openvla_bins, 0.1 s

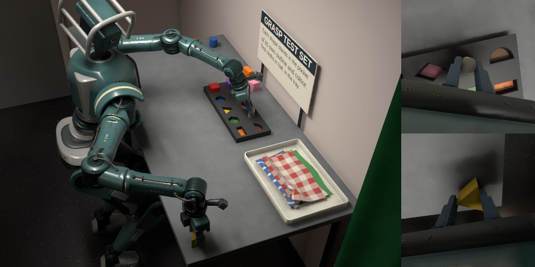R -15 321 1471, -1 75 66, 40 61 -69, 41. L 209 -100 1925, 39 73 56, -8 64 -76, 25. Base. Camera 1247, 0 -75 -66

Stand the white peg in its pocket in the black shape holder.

128 128 128 128 128 128 72 128 129 129 128 128 128 0 128 128 128
